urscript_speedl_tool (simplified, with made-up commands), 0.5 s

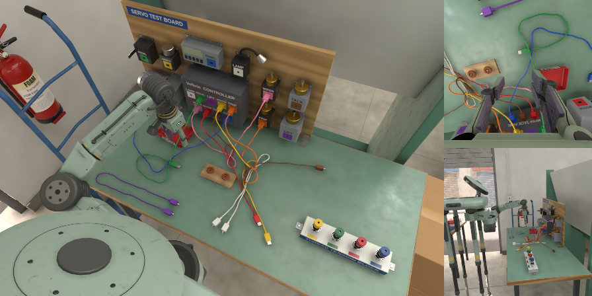R -206 838 622, 3 100 6, -75 -1 66, 52. Base. Camera 1008, -5 83 56, 100 6 0

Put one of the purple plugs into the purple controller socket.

speedl(in_tool([0.154, -0.077, 0.040, 0.08, -0.03, 1.15]), a=5)
rq_move(144)
set_base([0.000, 0.000, 0.000])
